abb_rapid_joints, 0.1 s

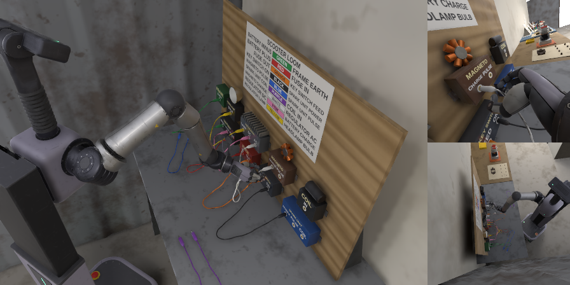R joints 128 22 -17 105 52 61 62, 484 -508 192, 77 -54 -34, -57 -82 0, 10, tips 14 24 91, 14 55 92, 5 37 68, -8 34 56. Torso joints 799. Base. Camera -340 -833 1062, 64 41 -65, 54 -84 0
MoveAbsJ [127.7,22.3,-16.6,104.8,52.2,61.1,61.7], vmax, fine, tool0;
g_MoveTo 10.0;
Set_thumb [14.4,23.6,90.6];
Set_index [14.5,55.3,92.0];
Set_middle [4.6,37.0,67.8];
Set_ring [-8.2,34.0,56.0];
Set_torso [799.1];
Set_base [0.0,0.0,0.0];

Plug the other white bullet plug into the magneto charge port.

MoveAbsJ [127.7,22.2,-16.5,104.8,52.3,61.1,61.6], vmax, fine, tool0;
g_MoveTo 8.6;
Set_thumb [14.3,25.6,90.6];
Set_index [14.4,52.7,92.0];
Set_middle [5.1,37.0,64.3];
Set_ring [-8.3,34.0,55.9];
Set_base [0.2,-0.1,0.0];
